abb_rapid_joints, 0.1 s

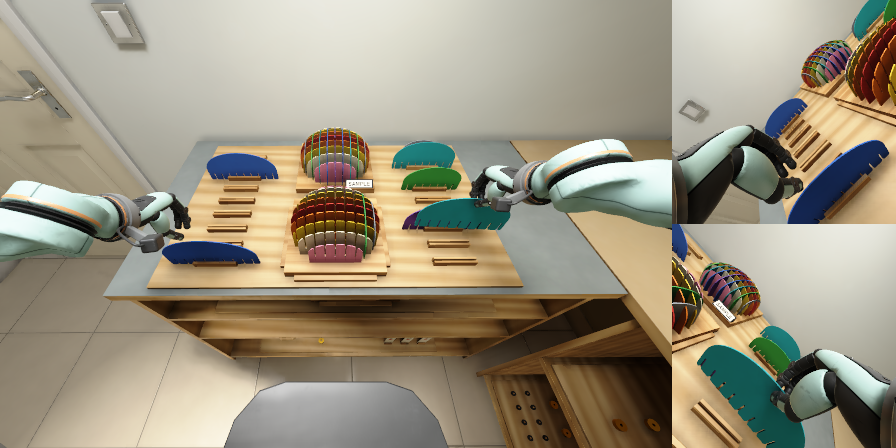R joints 66 92 -60 130 72 -69 87, 479 -289 1011, 12 1 -99, 99 1 12, 0, tips 15 37 101, 19 46 103, 4 46 101. L joints 104 102 -108 143 60 -61 99, 418 293 1003, 12 0 -99, -99 0 -12, 9, tips 13 -24 105, 19 -46 104, 4 -45 101. Torso joints 250. Base. Head 0 45. Camera 134 0 1370, 62 0 -78, 0 -100 0
T_ROB_R: MoveAbsJ [66.0,91.8,-60.5,129.6,72.1,-68.6,87.4], vmax, fine, tool0;
T_ROB_R: g_MoveTo 0.0;
T_ROB_R: Set_thumb [15.0,36.7,101.3];
T_ROB_R: Set_index [19.4,46.4,102.7];
T_ROB_R: Set_middle [4.3,45.5,101.3];
T_ROB_L: MoveAbsJ [104.1,102.2,-108.1,142.6,60.0,-61.3,99.3], vmax, fine, tool0;
T_ROB_L: g_MoveTo 8.8;
T_ROB_L: Set_thumb [12.9,-24.4,104.5];
T_ROB_L: Set_index [19.2,-46.3,103.9];
T_ROB_L: Set_middle [4.1,-45.4,101.4];
Set_torso [250.3];
Set_base [0.0,0.0,0.0];
Set_head [0.0,44.5];

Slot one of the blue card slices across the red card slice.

T_ROB_R: MoveAbsJ [71.7,93.7,-57.3,127.8,84.6,-67.9,75.3], vmax, fine, tool0;
T_ROB_R: Set_thumb [16.3,50.4,94.4];
T_ROB_R: Set_index [17.9,38.7,99.6];
T_ROB_R: Set_middle [4.2,39.3,97.9];
T_ROB_L: MoveAbsJ [104.1,102.1,-108.1,142.6,60.0,-61.3,99.3], vmax, fine, tool0;
T_ROB_L: g_MoveTo 8.4;
T_ROB_L: Set_thumb [12.8,-24.5,104.5];
T_ROB_L: Set_index [19.0,-45.8,103.5];
T_ROB_L: Set_middle [4.1,-45.6,100.6];
Set_base [0.1,0.0,0.0];
Set_head [0.0,44.4];
